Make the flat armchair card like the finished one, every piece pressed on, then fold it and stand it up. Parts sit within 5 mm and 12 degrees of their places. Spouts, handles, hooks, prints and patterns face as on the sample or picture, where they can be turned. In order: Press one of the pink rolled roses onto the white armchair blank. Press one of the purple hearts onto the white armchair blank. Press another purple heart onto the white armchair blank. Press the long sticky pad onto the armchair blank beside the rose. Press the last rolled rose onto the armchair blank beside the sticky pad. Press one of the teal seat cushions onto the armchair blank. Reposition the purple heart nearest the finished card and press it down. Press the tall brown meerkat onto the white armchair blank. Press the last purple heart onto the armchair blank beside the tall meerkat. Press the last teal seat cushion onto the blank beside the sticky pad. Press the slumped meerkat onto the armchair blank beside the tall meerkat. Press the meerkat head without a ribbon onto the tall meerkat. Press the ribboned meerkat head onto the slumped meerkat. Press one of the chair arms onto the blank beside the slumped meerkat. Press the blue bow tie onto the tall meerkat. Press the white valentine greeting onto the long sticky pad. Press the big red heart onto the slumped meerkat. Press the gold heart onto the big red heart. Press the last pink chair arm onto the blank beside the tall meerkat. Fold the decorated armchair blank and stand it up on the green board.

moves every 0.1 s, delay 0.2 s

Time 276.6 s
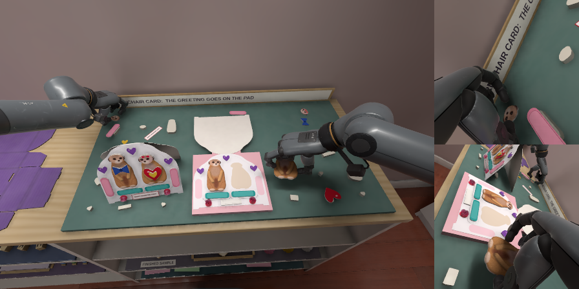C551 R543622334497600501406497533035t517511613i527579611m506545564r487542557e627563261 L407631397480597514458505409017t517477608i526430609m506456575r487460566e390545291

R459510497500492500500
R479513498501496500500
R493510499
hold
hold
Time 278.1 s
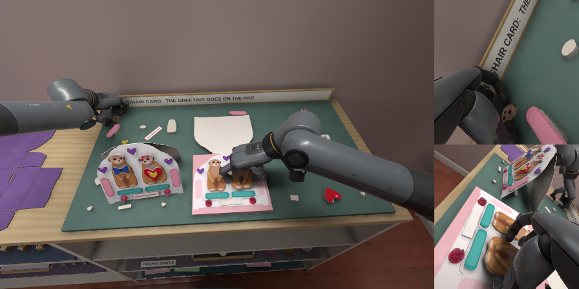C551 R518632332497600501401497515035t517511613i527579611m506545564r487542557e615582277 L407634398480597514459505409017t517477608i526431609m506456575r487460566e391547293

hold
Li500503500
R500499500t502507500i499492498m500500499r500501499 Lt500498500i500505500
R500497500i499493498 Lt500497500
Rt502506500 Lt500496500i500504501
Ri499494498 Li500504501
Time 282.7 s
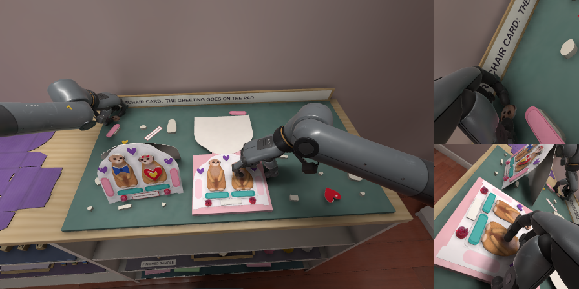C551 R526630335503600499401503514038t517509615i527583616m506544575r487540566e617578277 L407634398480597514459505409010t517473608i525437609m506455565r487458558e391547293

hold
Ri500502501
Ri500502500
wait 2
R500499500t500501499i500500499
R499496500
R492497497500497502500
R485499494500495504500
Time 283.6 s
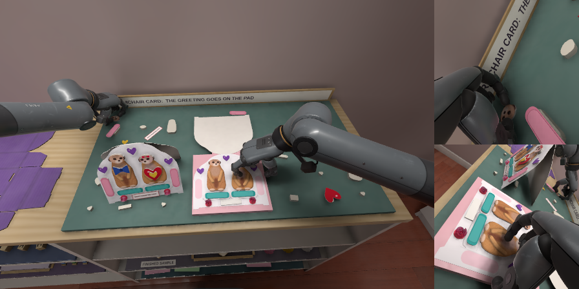C551 R526630335503600499401503514038t518509615i527583616m506544575r487540566e617578277 L407634398480597514459505409010t517473608i525437609m506455565r487458558e391547293

R483500493501494504500
R483501493501494504500
R489503496500496503500
R496505499 Lt502496499
R499506500
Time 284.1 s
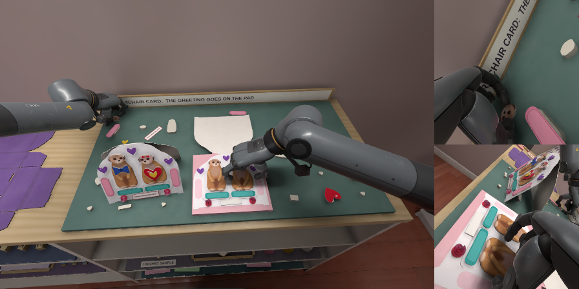C551 R518630332497600500400497505037t518510614i527583615m506544575r487540566e615581279 L407634398480597514459505409010t517473608i525437609m506455565r487458558e391547293

R500507500
hold
hold
Rt499499500
hold
R500503500t499502497i500498497
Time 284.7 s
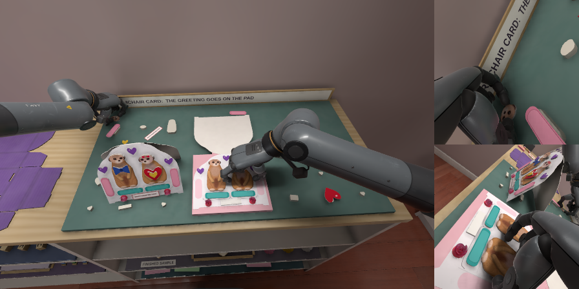C551 R518632332497600500400497505037t517510614i527583615m506544575r487540566e614582279 L407634398480597514459505409010t517473608i525437609m506455565r487458558e391547293

R500504500t500505494i500495493
R500504500i500495494
R499503501t500503498i499495496
R499502501t500502501i499495500
R500502500t500504501i499492500m500500497r500500498
Rt500505501r500500497
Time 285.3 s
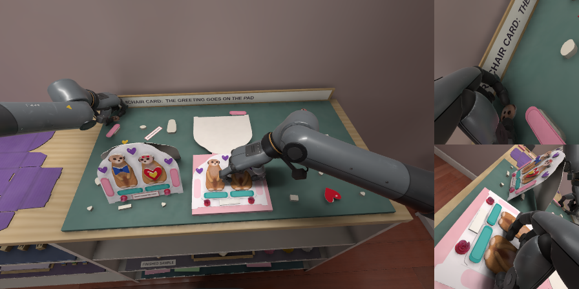C551 R518633332497600500400497505033t517514609i527582610m506544575r487540566e614583279 L407634398480597514459505409010t517473608i525437609m506455565r487458558e391547293

Rm500500497
Rm500500497r500500497
hold
Rm500500497r500501498
hold
R501503500500500498500
R500503500500500496500
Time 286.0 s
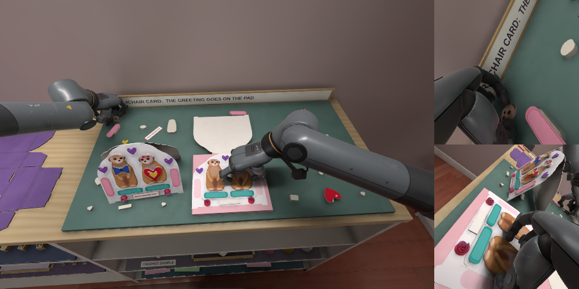C551 R518633332497600500400497505033t517513610i527581611m506544570r487541562e614583279 L407634398480597514459505409010t517473608i525437609m506455565r487458558e391547293

R500502500500500496500
R501502500500499496500t501507499i499492499m500500499r500500499
R501502500500499495500
R500502500500500495500t501509498i499491499m500500498r500500498
hold
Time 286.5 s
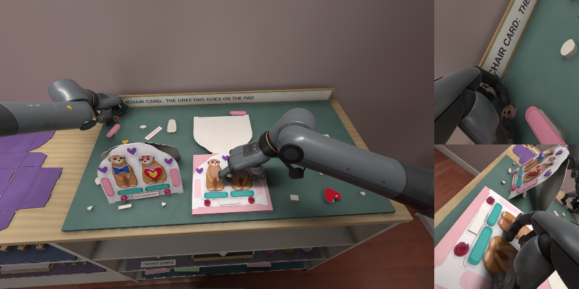C551 R518632332502600501400502505033t517513611i527580611m506544568r487541561e613582280 L407634398480597514459505409010t517473608i525437609m506455565r487458558e391547293

Rt501511498i499490499r500501498
Rt501507497i500493497m500500499
R501501501
Ri500498499m500500501r500499502
Rt500502499i500499500m500500502
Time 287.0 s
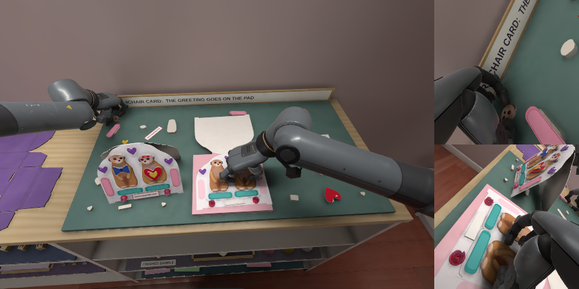C551 R518633331506600501400506505018t518522608i526571609m506544566r487542559e612582282 L407634398480597514459505409010t517473608i525437609m506455565r487458558e391547293

Rt499498501i500500502m500500509r500498508
Rt499503501i500496501
Rt499503501m500500506
Rt500504500i500495500
Rt500503500i499495500
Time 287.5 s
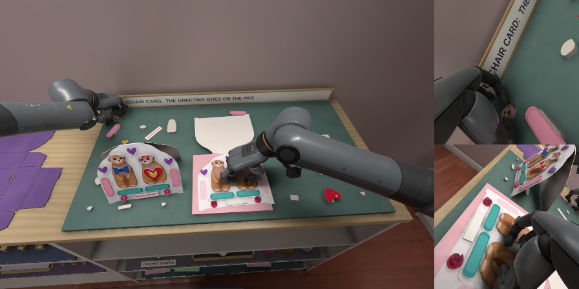C551 R518633332506600501400506505016t517524607i526568609m506544573r487540565e612582282 L407634398480597514459505409010t517473608i525437609m506455565r487458558e391547293

Rt500503500i499495500
Ri500495500
Rt500502500i500495500
Rt500503500i499495500
Ri499495500
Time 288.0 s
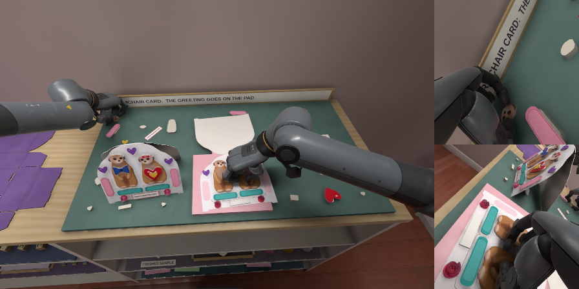C551 R518633332506600501400506505006t517529608i525561609m506544575r487540567e612582282 L407634398480597514459505409010t517473608i525437609m506455565r487458558e391547293

Rt500503500i500500499
Rt500504500
R500500500t500500499i500505500
R500498500t500492501i501509500
R499495500t500486500i501514500
